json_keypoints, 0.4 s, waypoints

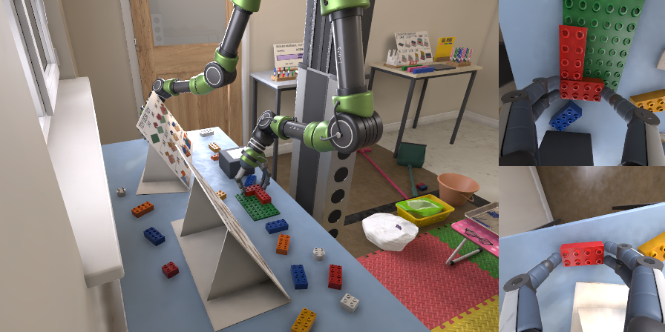R 410 -618 25, 0 0 -100, -99 11 0, 61, tips 0 -39 145, 12 40 147, -12 40 147. L 182 17 34, -1 1 -100, 100 0 -1, 57, tips 0 36 145, 12 -38 146, -12 -38 146. Base. Camera 624 928 660, -38 -80 -47, -91 42 1
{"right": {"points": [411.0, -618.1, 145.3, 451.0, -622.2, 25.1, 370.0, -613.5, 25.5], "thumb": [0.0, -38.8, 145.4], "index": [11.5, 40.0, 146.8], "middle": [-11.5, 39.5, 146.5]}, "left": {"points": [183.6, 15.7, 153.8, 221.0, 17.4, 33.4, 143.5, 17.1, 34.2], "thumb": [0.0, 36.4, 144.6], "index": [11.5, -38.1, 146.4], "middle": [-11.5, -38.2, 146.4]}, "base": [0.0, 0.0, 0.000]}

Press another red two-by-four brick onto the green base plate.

{"right": {"points": [410.5, -617.6, 145.0, 441.4, -620.7, 24.9, 378.5, -613.9, 25.1], "thumb": [0.0, -13.5, 139.5], "index": [11.5, 21.1, 143.8], "middle": [-11.5, 19.9, 143.6]}, "left": {"points": [182.6, 16.1, 135.9, 212.4, 17.9, 15.5, 150.1, 17.6, 16.2], "thumb": [0.0, 12.8, 138.8], "index": [11.5, -18.3, 142.6], "middle": [-11.5, -18.3, 142.6]}, "base": [-0.2, 0.1, 0.000]}
